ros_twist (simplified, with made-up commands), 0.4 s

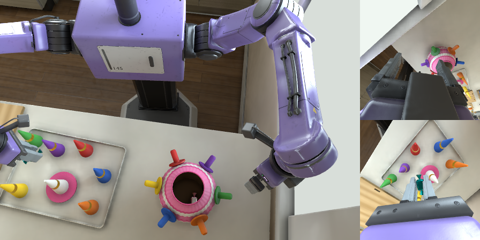R 461 -238 189, -6 21 -98, 70 71 11, 19. L 509 378 293, 0 0 -100, 64 -77 0, 94. Base. Camera 642 190 927, -38 -3 -93, -5 100 -1

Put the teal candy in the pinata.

right_twist: {linear: {x: 0.028, y: 0.234, z: 0.031}, angular: {x: 0.07, y: -0.23, z: -0.03}}
right_gripper: {position: 0.018}
left_twist: {linear: {x: 0.000, y: 0.000, z: 0.000}, angular: {x: 0.00, y: 0.00, z: 0.00}}
left_gripper: {position: 0.094}
cmd_vel: {linear: {x: 0.000, y: 0.000}, angular: {z: 0.000}}
